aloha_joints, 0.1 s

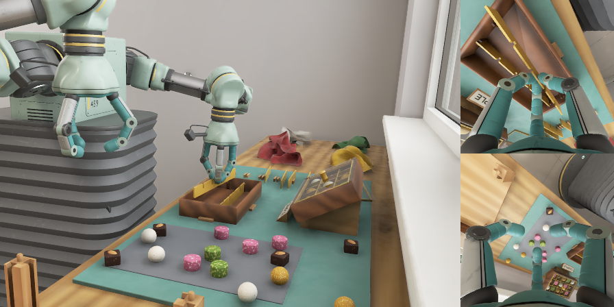R joints 121 84 -97 124 -125 137 81, 318 -420 230, 0 1 -100, 0 100 1, 44, tips 0 -30 132, 26 15 132, -26 15 132. L joints 76 17 -77 108 128 -128 121, 414 17 80, -5 -1 -100, -97 25 5, 2, tips 0 10 147, 7 -5 146, -7 -5 146. Torso joints 320. Base. Camera 676 -999 384, -22 95 -22, 97 23 4
[1.322, 0.289, -1.342, 1.893, 2.235, -2.231, 2.113, 0.01, 0.000, 0.010, 0.147, 0.007, -0.005, 0.146, -0.007, -0.005, 0.146, 2.109, 1.465, -1.689, 2.169, -2.181, 2.385, 1.417, 0.31, 0.000, -0.030, 0.132, 0.026, 0.015, 0.132, -0.026, 0.015, 0.132, 0.320, 0.000, 0.000, 0.000]

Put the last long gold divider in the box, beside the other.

[1.318, 0.286, -1.357, 1.880, 2.226, -2.220, 2.135, 0.00, 0.000, 0.005, 0.144, 0.002, -0.001, 0.143, -0.001, 0.000, 0.142, 2.109, 1.465, -1.689, 2.169, -2.181, 2.386, 1.417, 0.31, 0.000, -0.031, 0.133, 0.026, 0.015, 0.132, -0.026, 0.015, 0.132, 0.320, 0.000, 0.000, 0.000]
